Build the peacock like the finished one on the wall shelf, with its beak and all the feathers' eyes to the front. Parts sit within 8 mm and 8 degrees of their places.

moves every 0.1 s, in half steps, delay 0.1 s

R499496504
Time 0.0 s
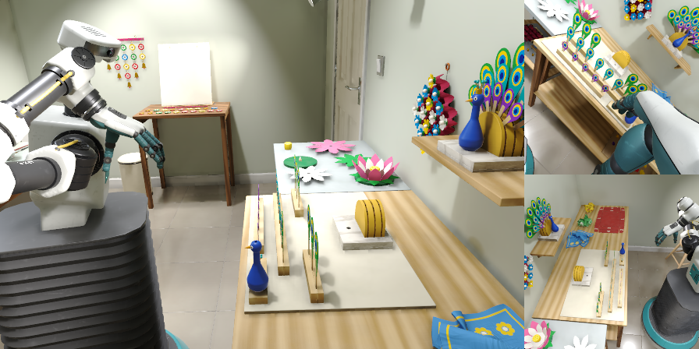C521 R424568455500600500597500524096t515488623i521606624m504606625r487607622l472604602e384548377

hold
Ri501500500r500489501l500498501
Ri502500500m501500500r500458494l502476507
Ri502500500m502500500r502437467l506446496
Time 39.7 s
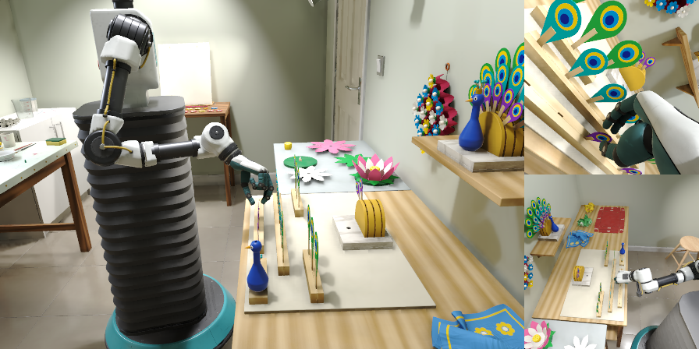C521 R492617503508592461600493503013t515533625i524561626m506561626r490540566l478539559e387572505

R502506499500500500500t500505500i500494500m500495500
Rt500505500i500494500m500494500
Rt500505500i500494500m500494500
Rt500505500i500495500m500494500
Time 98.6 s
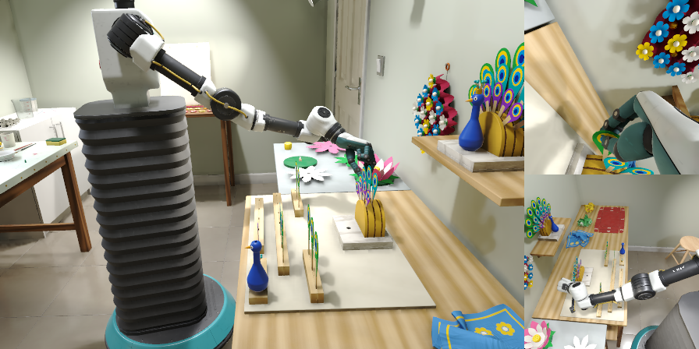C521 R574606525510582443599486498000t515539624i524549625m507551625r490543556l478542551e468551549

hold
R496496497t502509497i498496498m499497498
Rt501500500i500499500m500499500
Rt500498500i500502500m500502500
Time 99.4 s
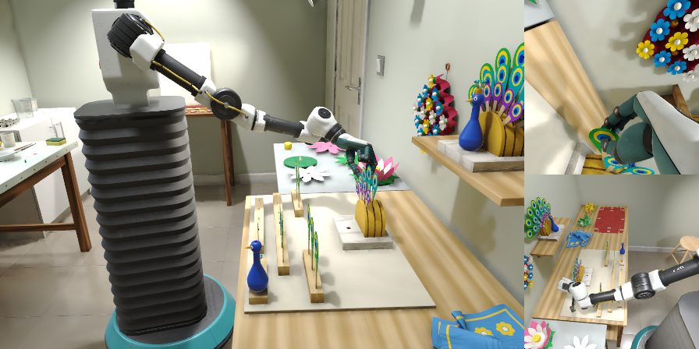C521 R574606525510581443599487497007t515534624i524555626m506557625r490542557l478541552e468551549

R495476541m500502500r500499506l501498503
R489464556506500499500l501498503
R476452562514498502500r500499505l501499503
R459446555519498501500r500500502
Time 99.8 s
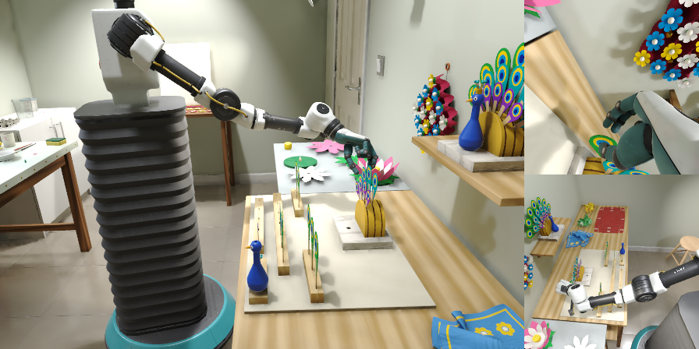C521 R574603531510582444599486497020t515529624i524564625m507565625r490541563l478539556e467552552

R445442547522496502500r500500502l500500502
R437444535522496502500
R426440523523496501500
R417444510524496503500
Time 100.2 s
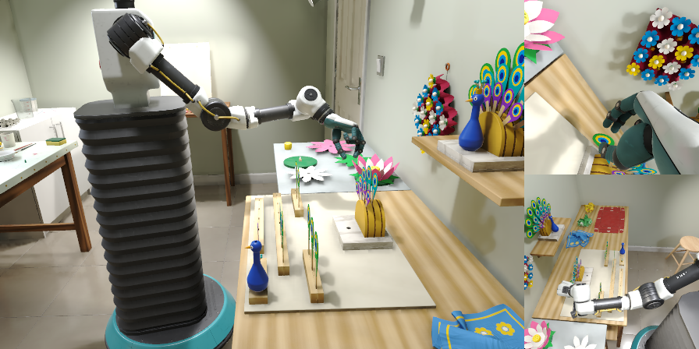C521 R565593541510589456599488498020t515529624i524564625m507565625r490540566l478539559e457561555

R404448498524496503500
R392452489526496502500
R384468477526496502500
R380484470529496503500
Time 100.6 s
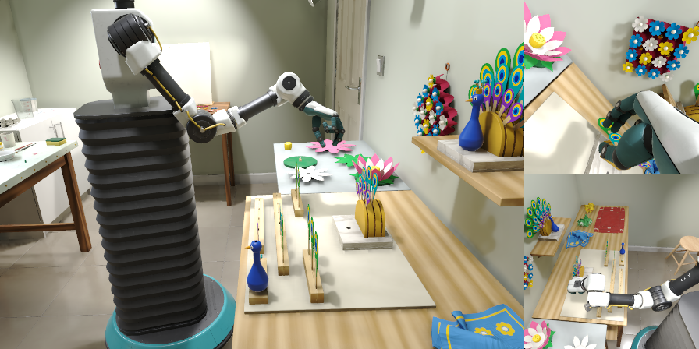C521 R547584543511595472599489499020t515529624i524564625m507565625r490540566l478539559e445570552

R392512471527496504500
R411536472525496505500
R441546481518498504500
R468540490513498502500
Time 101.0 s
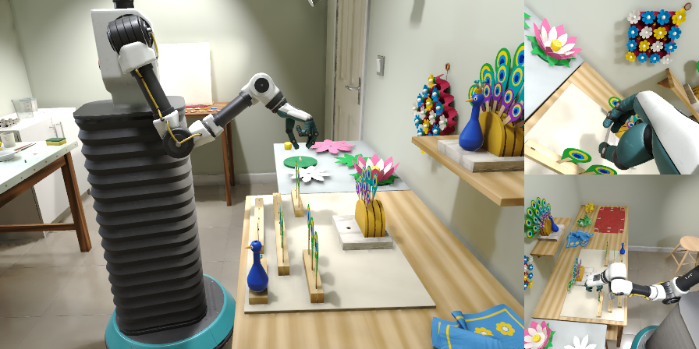C521 R526585538510599490600490500020t515529624i524564625m507565625r490540566l478539559e428578537

R490522498
R498510501
hold
hold
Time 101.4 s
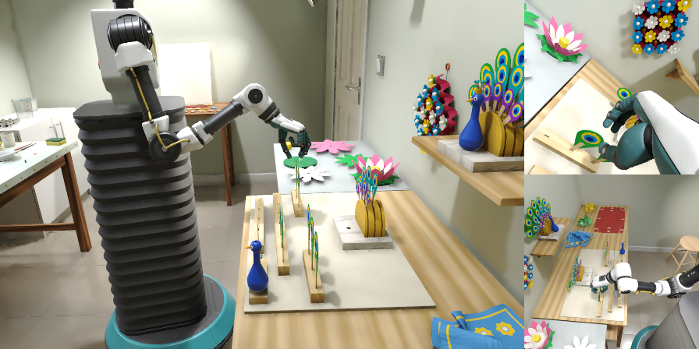C521 R522591537509599495600491501020t515529624i524564625m507565625r490540566l478539559e422579531

hold
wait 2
R501498502
hold
hold
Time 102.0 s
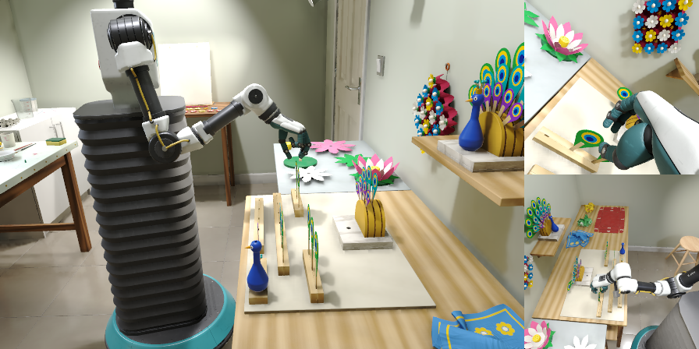C521 R522591536509599495600491501020t515529624i524564625m507565625r490540566l478539559e422579531

R500496500
hold
hold
R503520510498500501500t500505500i500495500m500495500
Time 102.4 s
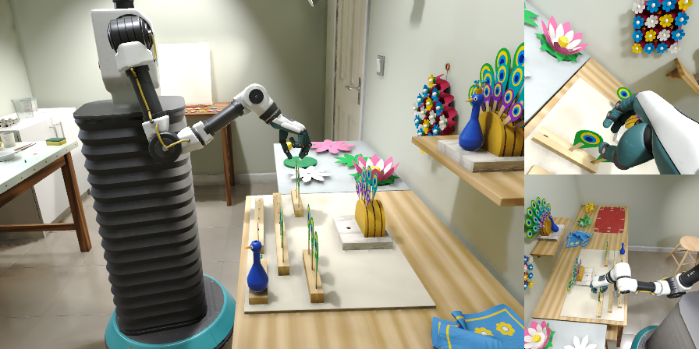C521 R522591536509599495600491501020t515529624i524564625m507565625r490540566l478539559e423579531

R506542515
R504550516t500505500i499495500m500495500
R502538508t500505500i499495500m500495500
R500520504t500504500i500495500m500495500
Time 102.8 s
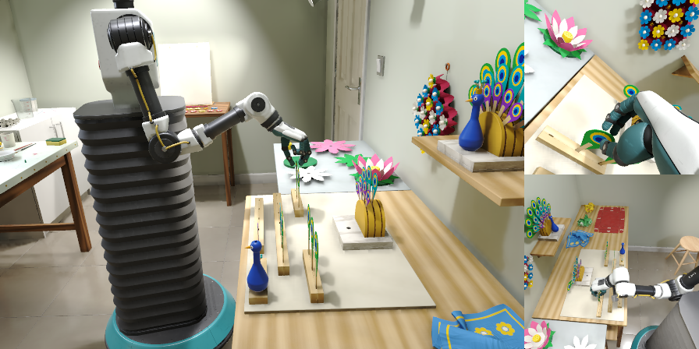C521 R523599538508600495600492501010t515534624i524559625m507559625r490540566l478539559e421580534

Rt500505500i500495500m500495500
R499498503t500505500i500495500m500495500
Rt500505500i500495500m500495500
R498496501t500502499i500499499m500499499
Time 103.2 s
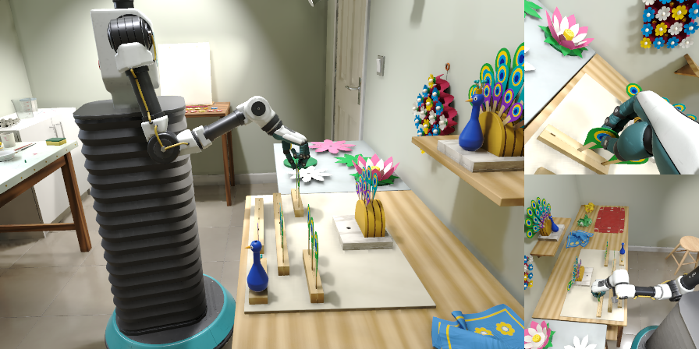C521 R524601538508599495600492501000t515539625i524553626m507553626r490540566l478539559e420580534

R499490503t501509497i499496498m499497498r500500498l501501499
R499472503t501515494i498494497m499494496r500500497l501501497
R501448506498500501500t502517493i498493497m499492496
R513430511491500500500i498492497r500500497l501500497
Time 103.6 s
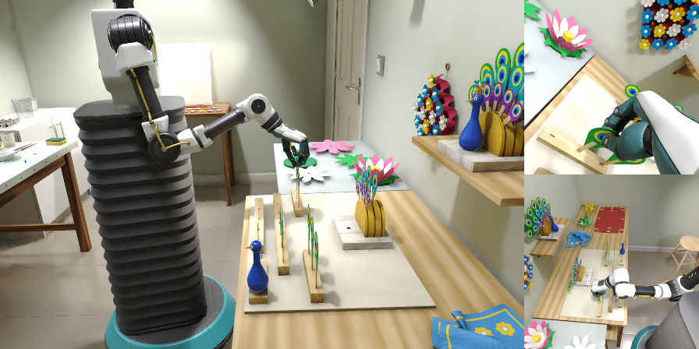C521 R524598538508599495600492501000t515541624i524553625m506553625r490540564l479539557e421580534

R527422517487500500500i498491497m499492496r500500497
R549418524478500500500l500500498
R569412527470500500500r500500497l500500498
R583416529468500499500
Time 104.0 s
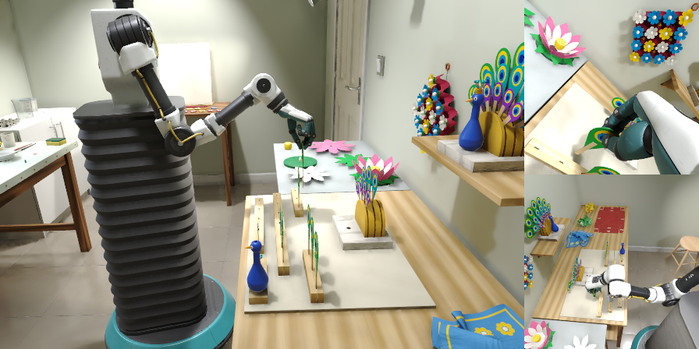C521 R530583541508598484600492502000t515541624i524552625m506552625r490540561l479539555e432577543

R591422522465500498500r500501497l500501498
R599438512465500498500
R607452502465500498500
R611472492465500498500r500501498l500501499
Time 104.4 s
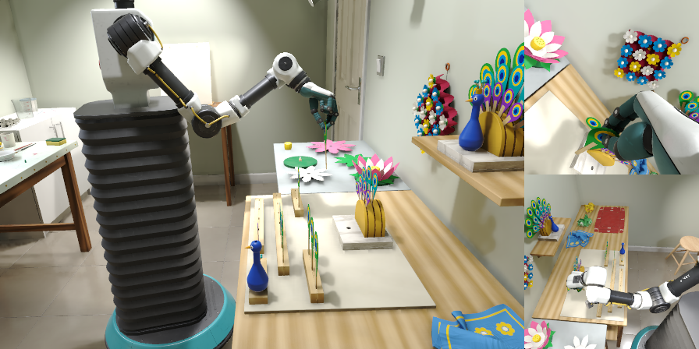C521 R549569544508592462600492503000t515541624i524552625m506552625r490541558l478540552e451566556

R608490482464500496500
R597518470462498497500
R575542458464498496500t501516494r499501499l500501499
R543562448471498497500
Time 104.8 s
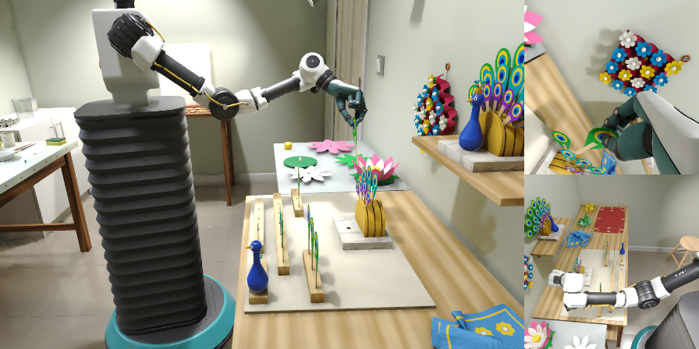C521 R570569538508580440600494505000t515541624i524552625m506552625r490542556l478541552e465553558

R519568445480500497500
R502558452489500497500
R497538468495500498500
R496516484
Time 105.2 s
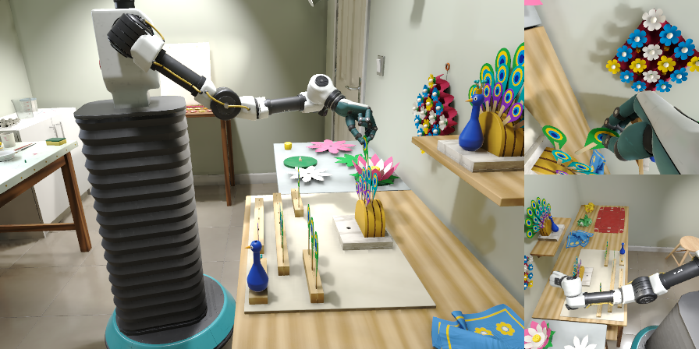C521 R574581528509572431600493506000t515541624i524552625m506552625r489543556l478542551e467551553

hold
hold
hold
hold
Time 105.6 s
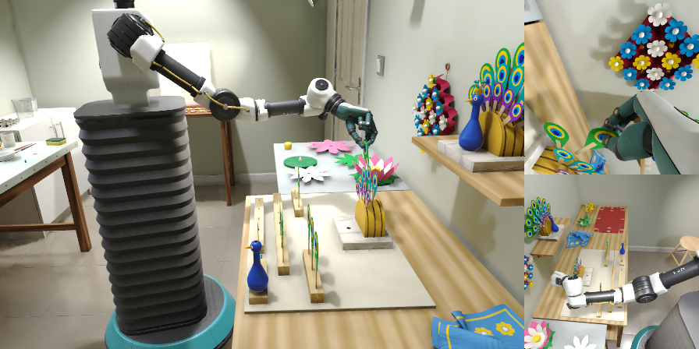C521 R574582527509571431600493506000t515541624i524552625m506552625r489543556l478542551e467552552

hold
hold
R496496500
hold
hold
R496494502
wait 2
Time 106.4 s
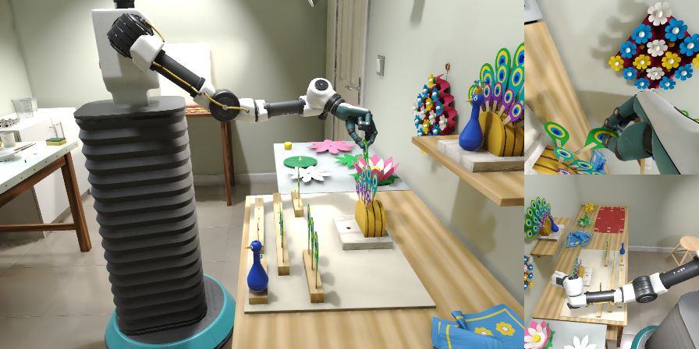C521 R574582527509572431600493506000t515541624i524552625m506552625r489543556l478542551e466552552

R496500497502500499500
R497504490504500498500
R498506488504500500500
R499506489504498500500
R497512486
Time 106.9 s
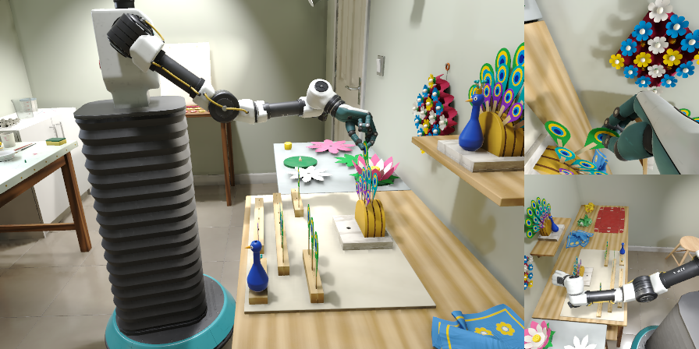C521 R574583525510573432600493506000t515541624i524552625m506552625r489543556l478542551e466553551

R498522479
R497528472
R499528471i498491496m500493497r500501500
R496528471
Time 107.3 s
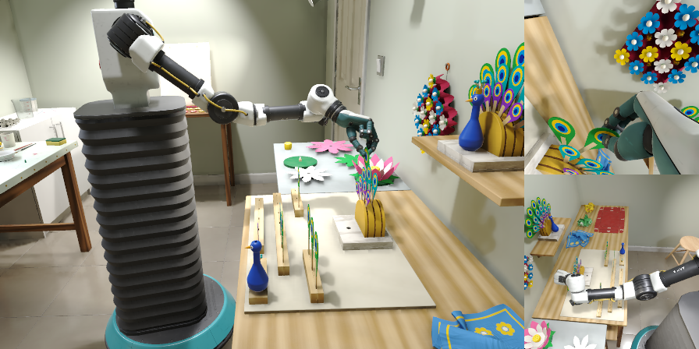C521 R574588521510574433599492507000t515541624i524552625m506552625r489543556l478542551e466554548

R498524474
R497516481
hold
hold
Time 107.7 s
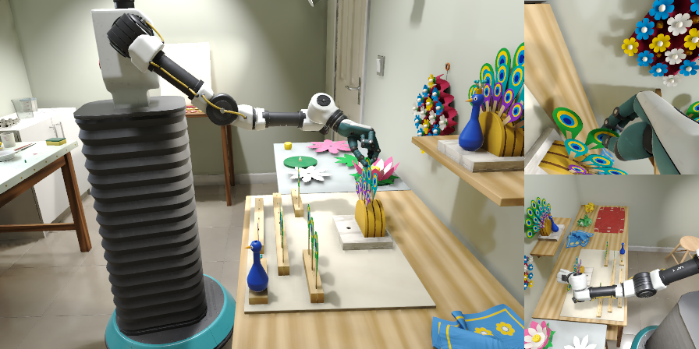C521 R574593516510574433599492507000t515541624i524551625m506552625r490543556l478542551e466554545

Rt501512495i498494497m499495497
Rt500504499i499498499m500498499
R497498499t500499500i500501500m500501500
Rt500497500i500503500m500503500
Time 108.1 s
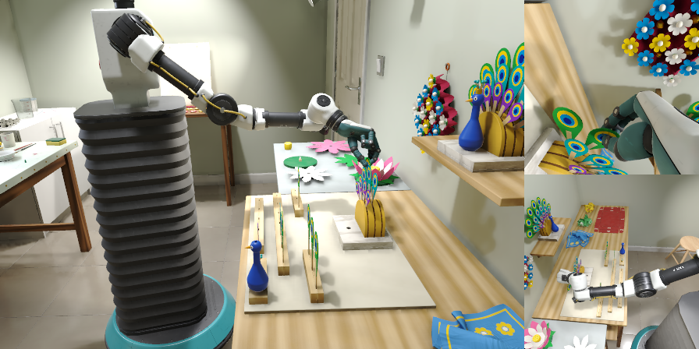C521 R574593516510574433599492507000t515540624i524552625m506553625r490543556l478542551e466554545

R496496502t500495500i500505500m500505500
R497490508t500489500i501511500m500511500r500498503l501498503
R497478520t500492500i500510500r500499503l500499503
R496464531m500506500r500498506l501498505
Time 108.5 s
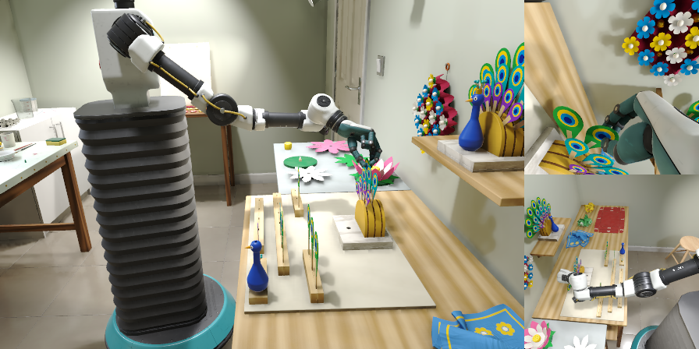C521 R574593516510574433599493507008t515534624i524557625m506559625r490543557l478542551e466554545

R487448541507500501500r500499504l500499503
R474440545516502501500l500500502
R451440539525502500500r500500502l500500502
R431444532531500499500r500500502
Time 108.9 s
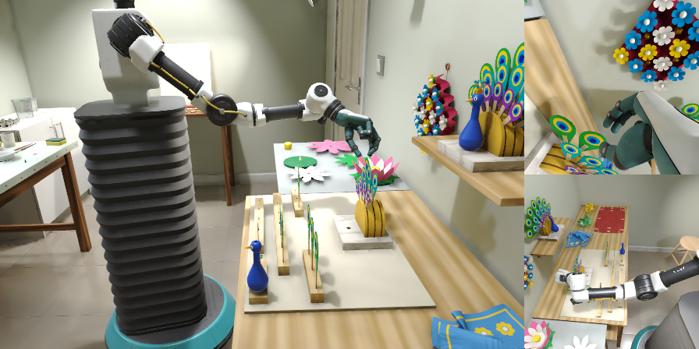C521 R571584524510578438600492506020t515529624i524564625m506565625r490541562l478540556e463557548

R412452517534500500500r500500502
R395462503537500501500r500500502l501500502
R385480488536500504500
R382494478535500502500
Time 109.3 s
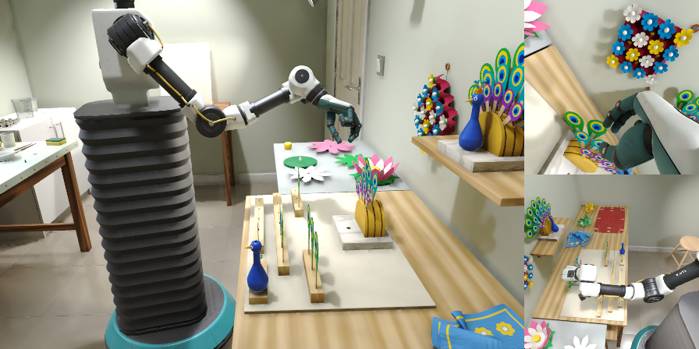C521 R556577528511589455599490504020t515529624i524564625m506565625r490541564l478540558e454565545

R384512473533500503500r500499501l500499501
R388528471533500503500
R402544472533500503500
R421558474530500502500
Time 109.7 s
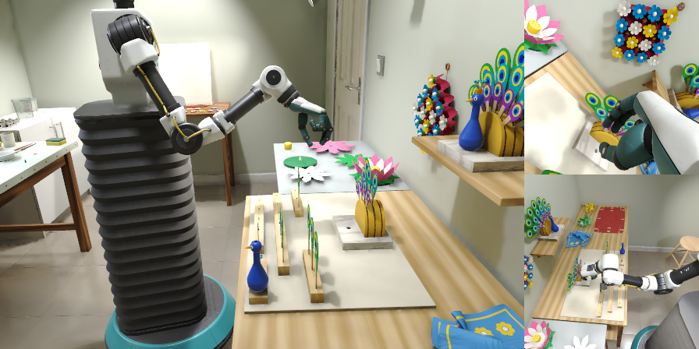C521 R534579524510597477599490503020t515529624i524564625m506565625r490540566l478539560e437574527

R445558481526502502500
R470544491517502502500
R490526498510500502500
hold
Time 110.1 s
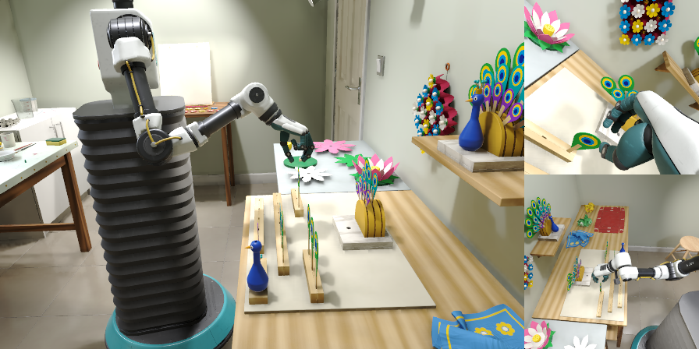C521 R522590521509599494600491501020t515529624i524564625m506565625r490540566l478539560e421573508

hold
hold
hold
hold
hold
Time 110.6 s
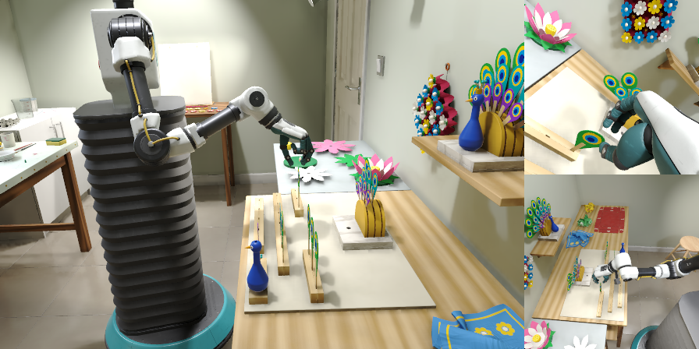C521 R522591520509600495600491501020t515529624i524564625m506565625r490540566l478539560e420573507

R501498502
hold
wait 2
R504520507498502501500t500504500i500497500m500495500
R507542512
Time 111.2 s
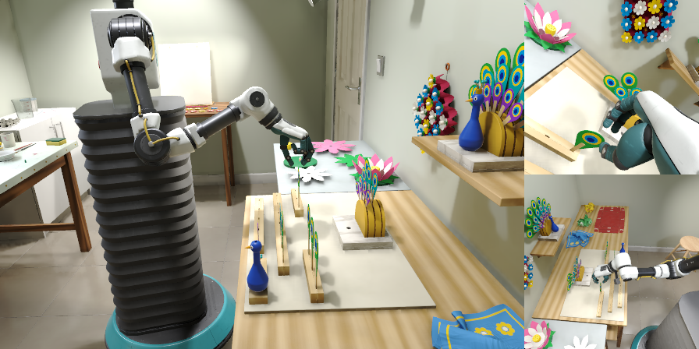C521 R523592520509599495600491501020t515529624i524564625m506564625r490540566l478539560e420573507

R507550512t500504500i500497500m500495500
R505538509498500501500t500504500i500496500m500495500
R502520504t500504500m500495500
Rt500504500i500496500m500495500
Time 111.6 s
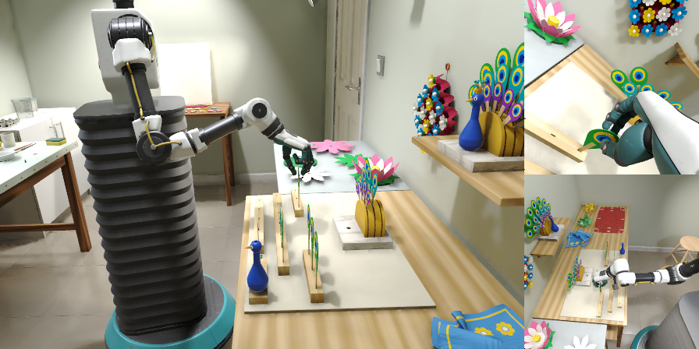C521 R524601522508600494600492500009t515535624i524560625m506557625r490540566l478539560e420576513

Rt500504500i500496500m500495500
Rt500504500i500496500m500495500
Rt500504500i499496500
R499492503t500499500i499496500m500499500
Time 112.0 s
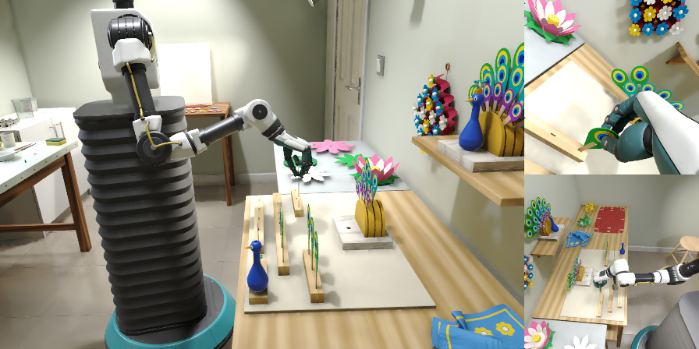C521 R524601522508600494600492500000t515538625i524555625m506552626r490540566l478539560e420576514

R497474504t500501499m500498499
R500452504t501508498i499498499m500495498r500500499l501501499
R508434507497500499500t501515495i499496498m499493497r500500497l501500497
R522424511493500499500t502519493i499494497m499492496
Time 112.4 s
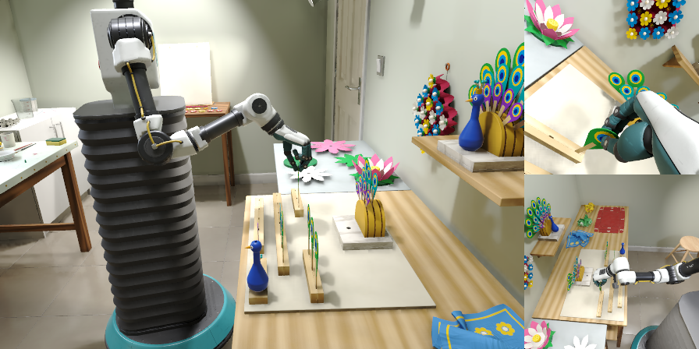C521 R524595522508600494600492500000t515539624i523553625m507551626r490540566l479539559e421575513

R540414515487500500500r500500497l501500497
R556406516482500500500i498493497m499491495r500500497l501501497
R565408516482500500500t501516494
R569410511479500499500r500500497l500500498
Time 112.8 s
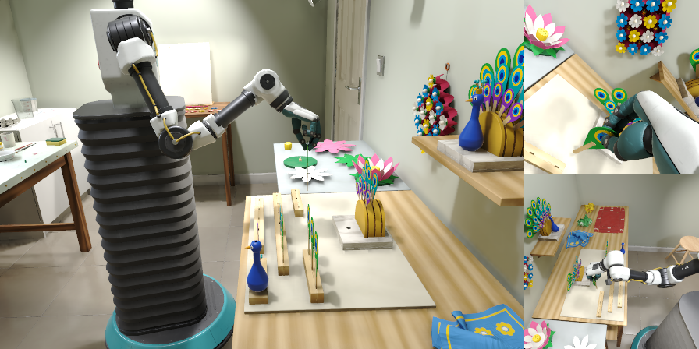C521 R532579524508599485600492501000t515541624i523553625m506551626r490540561l479540555e434574520

R574416508479500500500r500501497l500500498
R581420503477500499500
R588430497477500499500r500501498l500501498
R594438489477498499500
